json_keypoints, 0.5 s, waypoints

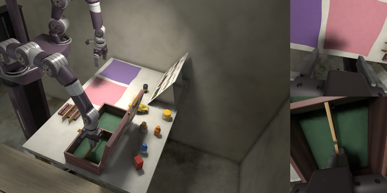R 549 -270 68, 0 1 -100, 100 0 0, 5. L 302 269 211, 1 0 -100, -1 -100 0, 94. Base. Camera 958 -878 1060, -19 73 -66, 93 34 11
{"right": {"points": [548.1, -270.8, 188.1, 536.0, -269.9, 68.0, 561.1, -270.0, 68.1]}, "left": {"points": [301.4, 269.1, 330.6, 301.7, 212.2, 210.6, 302.8, 326.1, 210.6]}, "base": [0.0, 0.0, 0.000]}

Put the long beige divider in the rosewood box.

{"right": {"points": [548.2, -271.3, 175.2, 538.7, -270.5, 55.2, 558.9, -270.5, 55.3]}, "left": {"points": [301.3, 269.3, 330.6, 301.7, 212.2, 210.7, 302.7, 326.2, 210.5]}}
